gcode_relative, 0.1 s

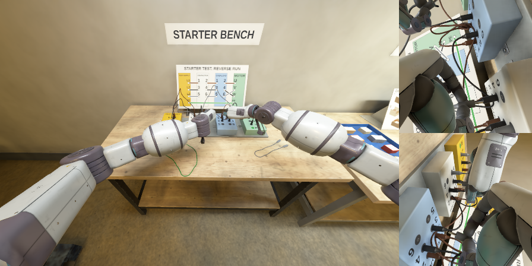R 856 -198 155, 84 -3 -55, 9 99 7, 0, tips 22 45 133, 27 69 135, 9 56 78. L 885 -12 127, 80 46 -39, -52 85 -7, 0, tips 24 -45 133, 27 -71 135, 9 -56 79. Base. Head 0 43. Camera 180 0 622, 73 0 -68, 0 -100 0

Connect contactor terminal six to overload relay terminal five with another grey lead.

T2 G91 G1 X-0.9 Y1.0 Z-5.0 A-1.0 B-0.5 C0.5 S0.0
